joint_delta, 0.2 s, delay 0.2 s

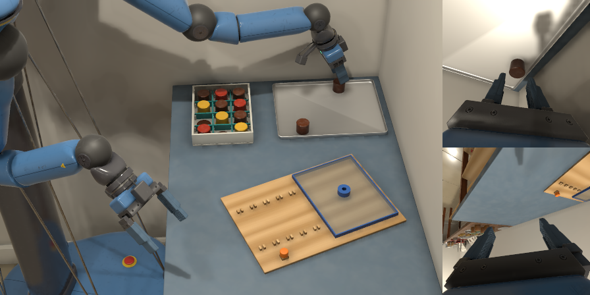R joints 5 -27 145 -12 -69 14, 404 -289 187, 72 -26 -64, 35 94 0, 94. L joints 23 41 51 -3 -69 7, 688 483 65, 32 18 -93, -49 87 0, 45. Torso joints 690. Base. Camera 798 -1248 1358, -20 71 -68, 97 23 -4

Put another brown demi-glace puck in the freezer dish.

L500502485500513501500 B500500500
